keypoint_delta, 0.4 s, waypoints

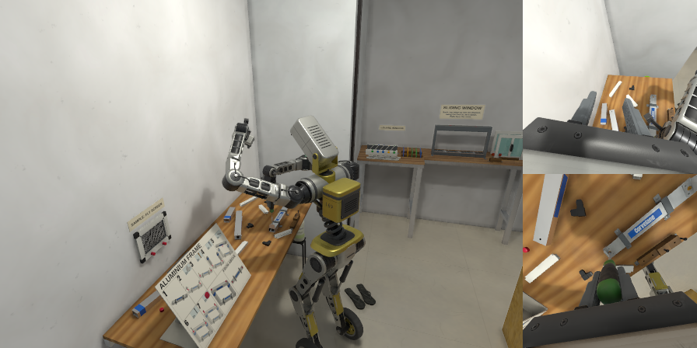R 2 875 1617, 0 100 0, 75 0 66, 28. L -131 522 1688, -4 62 79, 88 39 -27, 48. Base. Camera 1061, -2 39 92, 100 6 0

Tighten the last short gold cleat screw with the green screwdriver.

R500502500516500535484500465 L500499500 B500500500
